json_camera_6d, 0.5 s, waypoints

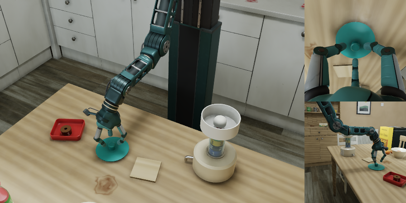R -164 151 1324, 2 78 63, 75 -42 51, 51, tips 0 -35 152, 29 17 152, -29 17 153. Camera 1009, -1 -78 -63
{"arm": {"position": [-0.164, 0.151, 1.324], "rotation": [-0.660, -0.465, 0.591, 0.752, -0.424, 0.505], "gripper": 0.051, "thumb": [0.000, -0.035, 0.152], "index": [0.029, 0.017, 0.152], "middle": [-0.029, 0.017, 0.153]}}

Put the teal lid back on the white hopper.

{"arm": {"position": [-0.163, 0.176, 1.344], "rotation": [-0.663, -0.463, 0.588, 0.749, -0.425, 0.509], "gripper": 0.039, "thumb": [0.000, -0.028, 0.151], "index": [0.022, 0.013, 0.151], "middle": [-0.021, 0.012, 0.150]}}
